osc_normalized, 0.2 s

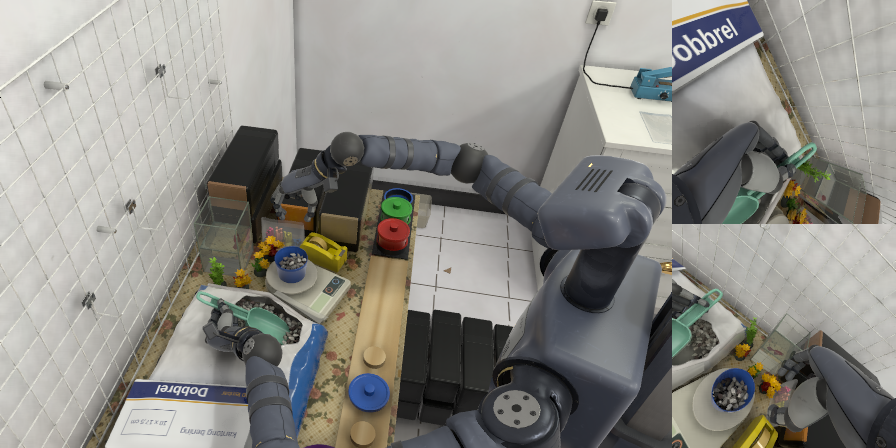R 677 -112 189, 4 4 -100, 93 37 5, 44, tips 15 17 124, 24 76 125, 6 77 125, -9 40 66, -21 39 60. L 701 149 105, 65 -76 -6, -47 -46 75, 0, tips 19 -40 123, 17 -54 125, 5 -52 125, -12 -49 119, -27 -51 109. Base. Camera 125 691 1044, 36 -65 -67, -86 -50 3

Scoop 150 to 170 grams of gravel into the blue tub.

[0.000, 0.000, 0.000, 0.000, 0.000, 0.000, 0.08, 0.000, 0.000, 0.000, 0.000, 0.000, 0.000, 0.000, 0.000, 0.000, 0.000, 0.000, 0.000, 0.000, 0.000, 0.000, -0.048, -0.004, -0.014, 0.013, 0.043, 0.040, 1.00, 0.000, 0.000, 0.000, 0.000, 0.000, 0.000, 0.000, 0.000, 0.000, 0.000, 0.000, 0.000, 0.000, 0.000, 0.000, 0.000, 0.000, 0.000]
